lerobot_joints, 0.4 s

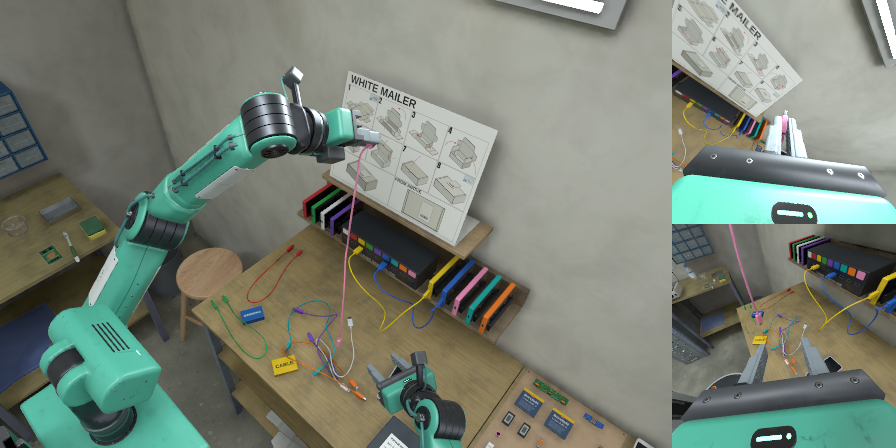R joints 70 76 -52 118 -53 54 -35, 523 -252 324, 31 83 -47, 94 -34 0, 50. L joints 142 -10 -70 36 74 -87 -101, 604 -114 810, 87 -18 -45, 14 -80 59, 8. Torso joints 531. Base. Camera 72 -541 1256, 52 50 -69, 69 -73 -1
{"right_j1.pos": 70.3, "right_j2.pos": 76.5, "right_j3.pos": -52.5, "right_j4.pos": 117.9, "right_j5.pos": -53.3, "right_j6.pos": 54.1, "right_j7.pos": -35.2, "right_grip.pos": 46, "left_j1.pos": 142.3, "left_j2.pos": -9.7, "left_j3.pos": -69.8, "left_j4.pos": 35.8, "left_j5.pos": 73.6, "left_j6.pos": -86.9, "left_j7.pos": -101.1, "left_grip.pos": 7, "t1.pos": 530.8, "forward.pos": 0.0, "left.pos": 0.0, "turn_left.pos": 0.0}

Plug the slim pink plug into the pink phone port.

{"right_j1.pos": 70.3, "right_j2.pos": 76.5, "right_j3.pos": -52.5, "right_j4.pos": 117.9, "right_j5.pos": -53.3, "right_j6.pos": 54.1, "right_j7.pos": -35.2, "right_grip.pos": 46, "left_j1.pos": 142.3, "left_j2.pos": -9.7, "left_j3.pos": -69.7, "left_j4.pos": 35.8, "left_j5.pos": 73.6, "left_j6.pos": -86.9, "left_j7.pos": -101.1, "left_grip.pos": 0, "t1.pos": 530.8, "forward.pos": 0.0, "left.pos": 0.0, "turn_left.pos": 0.0}
